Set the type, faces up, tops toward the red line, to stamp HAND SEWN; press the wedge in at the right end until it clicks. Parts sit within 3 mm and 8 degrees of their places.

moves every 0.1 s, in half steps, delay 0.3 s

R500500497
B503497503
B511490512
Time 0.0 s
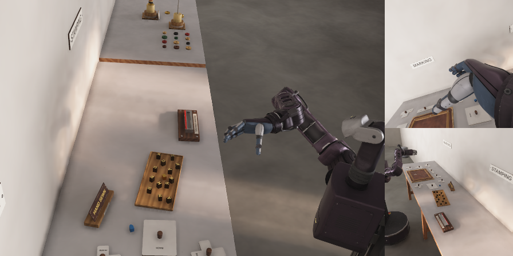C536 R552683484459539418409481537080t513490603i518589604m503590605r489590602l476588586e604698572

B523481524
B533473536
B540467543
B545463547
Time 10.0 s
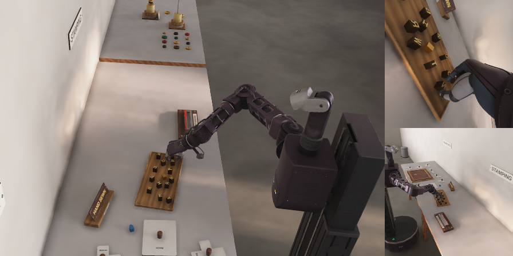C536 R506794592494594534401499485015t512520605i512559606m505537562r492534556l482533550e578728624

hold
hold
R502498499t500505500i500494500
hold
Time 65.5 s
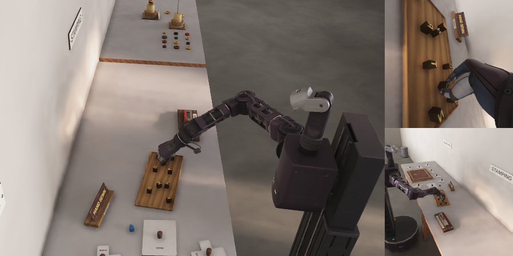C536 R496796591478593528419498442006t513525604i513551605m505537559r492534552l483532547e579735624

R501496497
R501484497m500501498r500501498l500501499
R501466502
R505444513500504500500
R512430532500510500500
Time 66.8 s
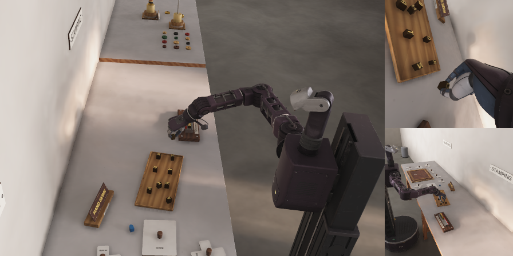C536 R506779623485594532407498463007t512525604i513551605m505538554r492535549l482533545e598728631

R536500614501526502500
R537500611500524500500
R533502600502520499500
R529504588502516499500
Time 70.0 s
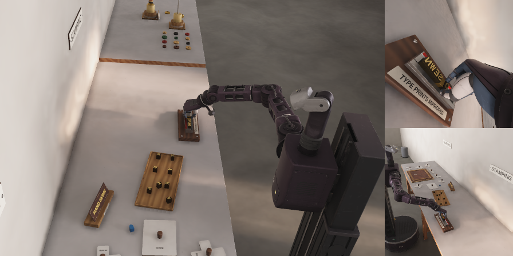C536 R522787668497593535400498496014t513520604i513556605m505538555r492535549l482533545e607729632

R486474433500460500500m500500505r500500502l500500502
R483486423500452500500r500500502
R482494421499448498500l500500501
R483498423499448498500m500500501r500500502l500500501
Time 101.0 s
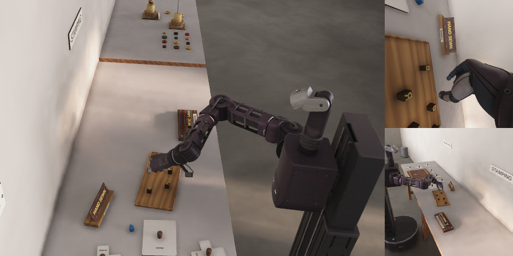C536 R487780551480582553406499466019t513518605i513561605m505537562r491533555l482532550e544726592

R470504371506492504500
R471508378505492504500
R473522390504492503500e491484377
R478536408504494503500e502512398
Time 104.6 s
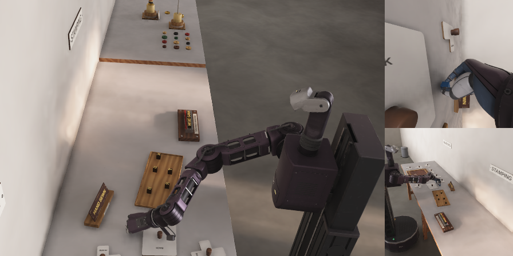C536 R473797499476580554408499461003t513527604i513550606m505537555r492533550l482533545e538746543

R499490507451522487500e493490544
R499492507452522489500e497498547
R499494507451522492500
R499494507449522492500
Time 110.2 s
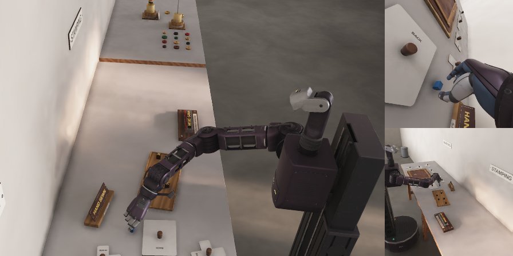C536 R473792500463592509473499404021t513516605i513563606m505537562r492533555l482533550e537745568

R504508500500492500500t500505500i500493500
R504518500498486501500
R504522500498488501500t500505500i500493500
R504520498t500505500i501493500
R504512498500498500500t500504500i501493500e499500498
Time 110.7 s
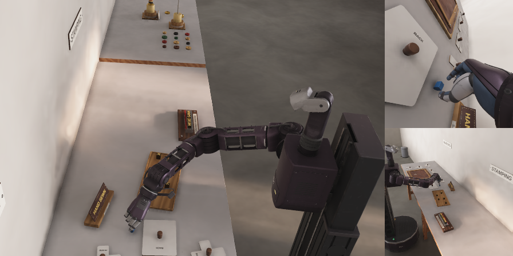C536 R473794500462592507478498402016t513519605i513559606m505537562r492533555l482533550e538746568

Rt500504500i501493500
R500498500t500504500i501493500
Rt500503499i500496498
Rt501508498i501492497m500500498r500501498l500500498
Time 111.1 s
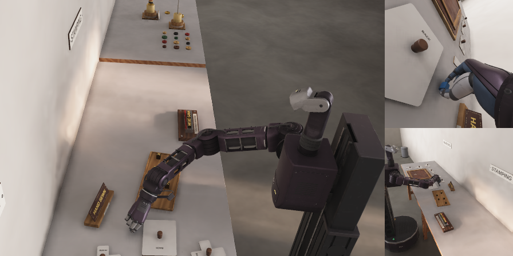C536 R474797500462592505481498402008t513523605i513552606m505537562r492533555l482533550e538747568

Ri501492496m500500497r500500497
Rt500510497i501491497
Rm500500497r500500498l501500498
Rt500509498i501492498m500500497r500500498
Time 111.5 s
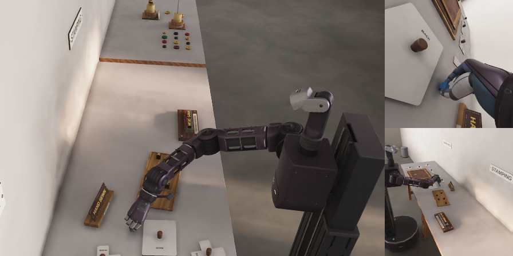C536 R473797500462592505480498402007t513524605i513550605m505537561r492534554l482533549e538747568

Rr500500498l501500498
hold
Rt501509498m500500498r500500498l500500498
R502496499
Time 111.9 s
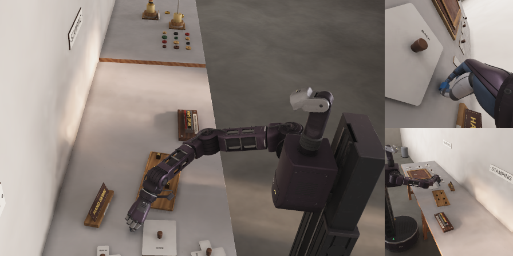C536 R473797500462592505480498402007t512524605i513550606m505537557r492534551l483533547e538747568

R502482499
R503464501
R506438512500506500500
R510418533500510500500m500500499r499501499l500501499
R519426569500516500500
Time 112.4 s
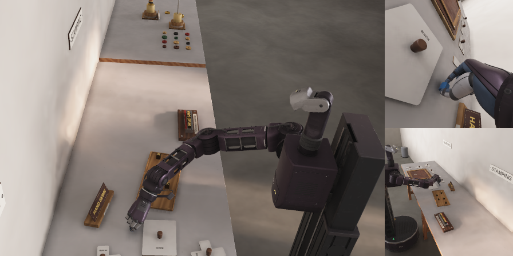C536 R473794500462592506480498402007t512524605i513550606m505537556r492533549l482533545e538745569

R528448603500518500500
R532474620500522500500e541478607
R535490626502522499500
R535498626501524497500
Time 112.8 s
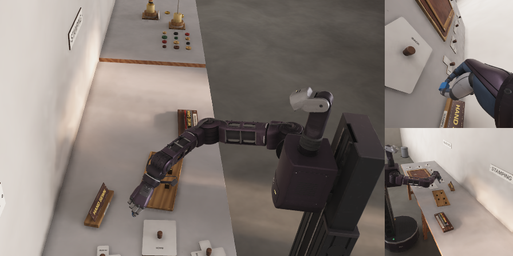C536 R476780510462592509472498404007t512524605i513550606m505537555r492534549l482534544e541738583

R535500626499526498500
R534500624500526500500
R534500624502528499500
R534500624502528499500
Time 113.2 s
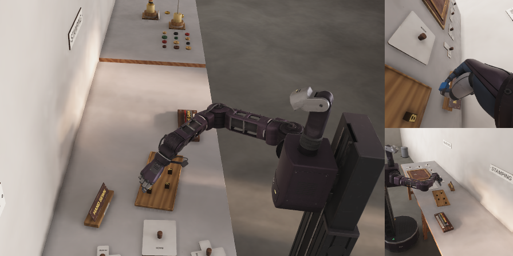C536 R483778537465592515456498410007t512524605i513550606m505537555r491534549l482534544e553736604

R532500623502528499500
R533500625500530500500
R533500622500530500500e580482547
R533498622502530499500
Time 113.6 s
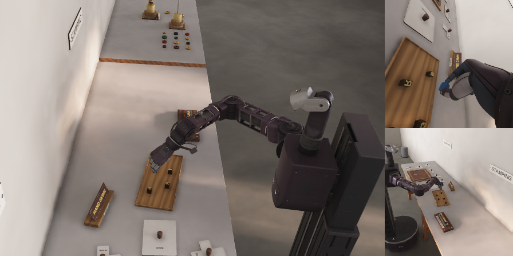C536 R490777564468592522439498421007t512524605i513550606m505537555r491534549l482534544e569735619

R533498625502530499500
R532498623500528500500
R532498623500528500500
R533500625502530499500
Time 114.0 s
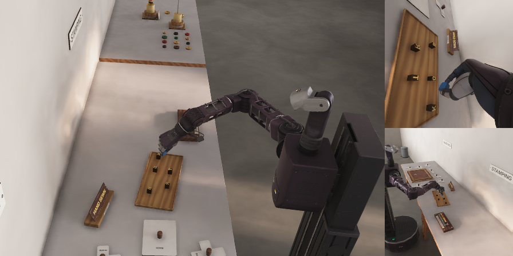C536 R498778592474592528423498436007t512524605i513550606m505537555r491534549l482534544e586732628

R533498625502530499500
R533498625500528500500
R533498625500526500500
R533498625502526499500
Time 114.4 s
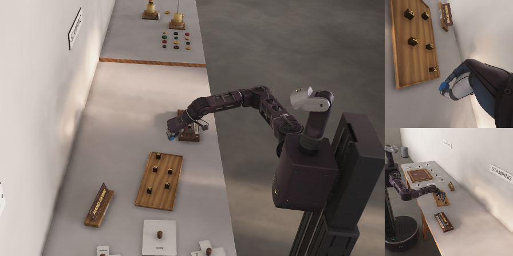C536 R504778619481592533411498454007t512524605i513550606m505537555r491534549l482534544e598730631

R532498623502526499500
R531498626503524501500
R532500623503522501500
R532500614502518499500
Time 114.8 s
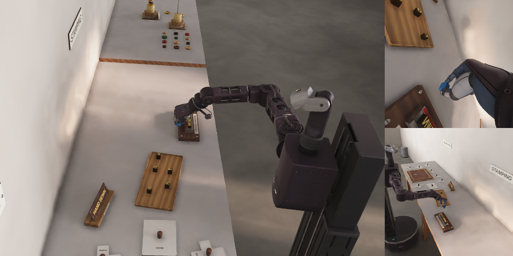C536 R512777646488593536404498472007t512524605i513550606m505537555r491534549l482534544e605728632

R527502601500516500500
R521508581500512500500t502509498r500501500l500501500
R515514560502510499500
R509518531
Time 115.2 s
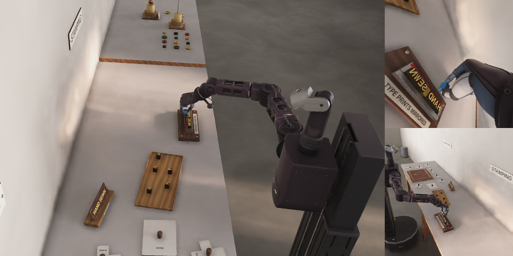C536 R518778672493592537401498487007t512524605i513550606m505537555r491534549l482534544e603729632

R504520507
R502514495
hold
hold
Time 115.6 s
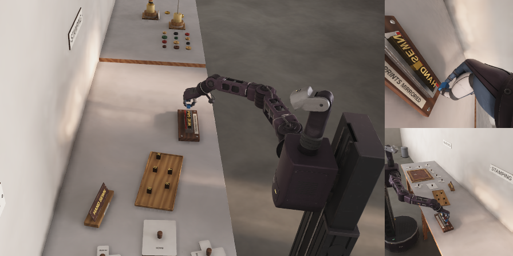C536 R521781683496593538400499492007t513524605i513550606m505537555r491535549l482535544e599731631

hold
hold
hold
hold
hold
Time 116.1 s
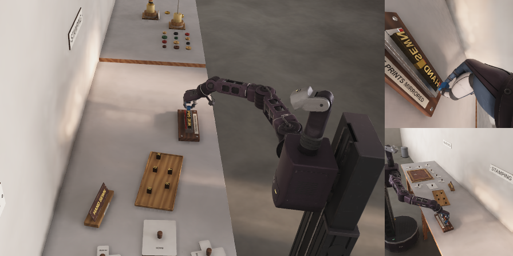C536 R521782682496592538400499492007t513524605i513550606m505537555r491535549l482535544e600731631

R498498496
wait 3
R501500497501498502500
R503504496501496502500
R503508496501494502500
R501510497
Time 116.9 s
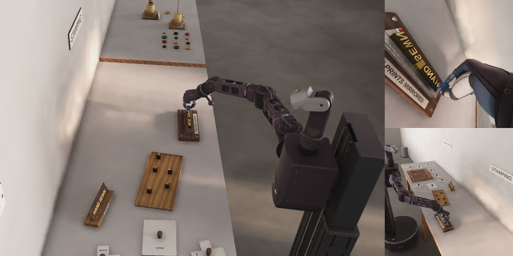C536 R521783682495592538400498492007t513524605i513550606m505537555r491535549l482535544e600731631

R501510497
R500510496499500498500
R500510496
R501510497
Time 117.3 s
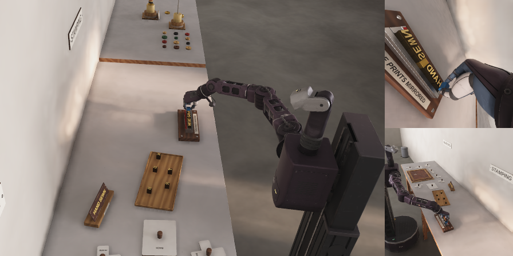C536 R521785682493592538401497489007t513524605i513550606m505537555r491535549l482535544e600732631

R501508497
R501504497
hold
hold
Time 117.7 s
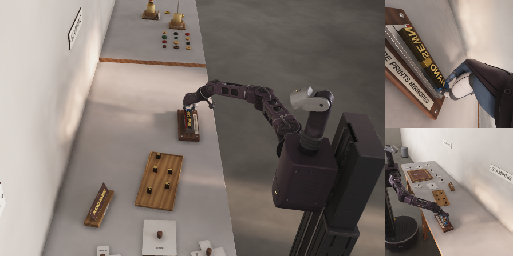C536 R521787682494592538401498489007t513524605i513550606m505537555r491535549l482535544e599733631

R501496497t500507498i501492498
Rt500503499i501497499
Rt500499500i500501500
R501494497t500497500i500503500
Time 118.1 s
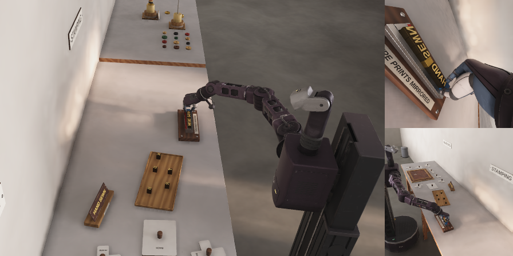C536 R521787682494592538401498489007t513524605i513550606m505537555r491535549l482535544e599733631

R501482497498500501500t500495500i499505500
R501472497496502502500t500494500i499508499m500499502r500500502l500499502
R502474499487510509500t500498500i500506500m500499504l500499503
R504482503472518516500t500501500i500503500m500500504r500499505
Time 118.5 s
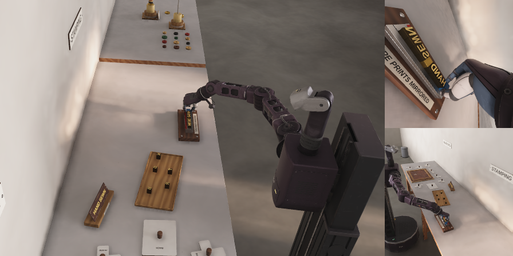C536 R521786682494593537401498489011t513522605i513553606m505537555r491535549l482535544e599732631

R505490506464522523500m500500502l500500502
R507494505464526525500m500500502r500499504
R509496504468526525500m500500502r500500502l500500501
R511498503473524525500r500500502l500500501
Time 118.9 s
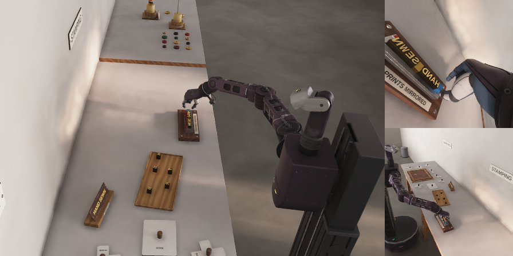C536 R522782682487597522401486501015t513520605i513559606m505537558r492534553l481534547e600732631

R510498502478522523500m500500502l501499502
R507500501484518517500m500500502l501499502
R504500500488512513500
R502502499493506508500
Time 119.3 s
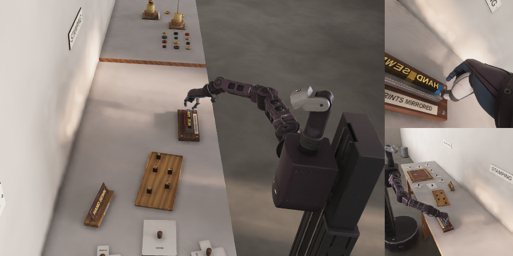C536 R523782683472596505407472523014t513520605i513558606m505536560r492534555l481534548e604732632

R501500497497504504500m500500501
hold
hold
hold
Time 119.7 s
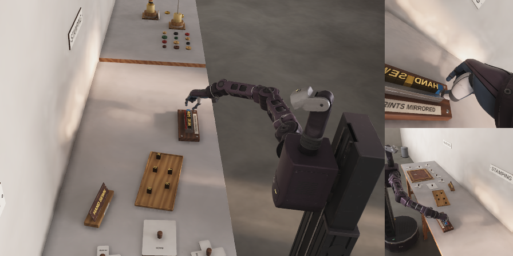C536 R523782683466594502411467531014t513520605i513558606m506536562r492534556l482533550e605732632

R499500498
hold
hold
hold
Rt503502500i500502500m500500501
